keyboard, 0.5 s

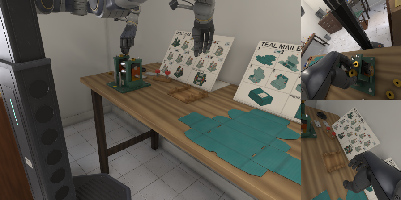R 184 164 833, 0 100 0, 27 0 96, 44, tips 15 17 124, 22 76 126, 4 76 126, -13 76 121, -27 78 109. L -133 234 1184, 1 100 0, 27 0 96, 18, tips 15 -31 124, 24 -64 125, 6 -64 125, -10 -43 56, -22 -42 51. Base. Camera 411, 0 41 91, 100 0 0

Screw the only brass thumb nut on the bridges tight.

L> d1 e14 x15
